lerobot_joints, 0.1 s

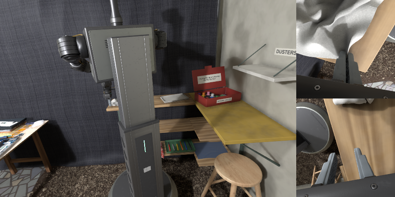R joints 92 20 -117 123 -67 -13 125, 392 -155 160, 0 0 -100, 91 -42 0, 34. L joints 74 1 -117 69 -59 -6 54, 506 52 17, 0 1 -100, -95 30 0, 3. Torso joints 838. Base. Camera -852 238 548, 86 -36 -36, -42 -90 -8
{"right_j1.pos": 92.0, "right_j2.pos": 19.7, "right_j3.pos": -117.1, "right_j4.pos": 123.5, "right_j5.pos": -66.5, "right_j6.pos": -12.7, "right_j7.pos": 125.4, "right_grip.pos": 31, "left_j1.pos": 74.0, "left_j2.pos": 0.5, "left_j3.pos": -117.4, "left_j4.pos": 69.5, "left_j5.pos": -59.2, "left_j6.pos": -6.2, "left_j7.pos": 53.7, "left_grip.pos": 2, "t1.pos": 837.8, "forward.pos": 0.0, "left.pos": 0.0, "turn_left.pos": 0.0}

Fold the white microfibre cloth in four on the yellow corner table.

{"right_j1.pos": 92.0, "right_j2.pos": 19.7, "right_j3.pos": -117.1, "right_j4.pos": 123.5, "right_j5.pos": -66.5, "right_j6.pos": -12.7, "right_j7.pos": 125.4, "right_grip.pos": 31, "left_j1.pos": 75.6, "left_j2.pos": 1.6, "left_j3.pos": -117.0, "left_j4.pos": 71.2, "left_j5.pos": -59.9, "left_j6.pos": -5.5, "left_j7.pos": 52.6, "left_grip.pos": 1, "t1.pos": 837.9, "forward.pos": 0.1, "left.pos": -0.2, "turn_left.pos": 0.0}
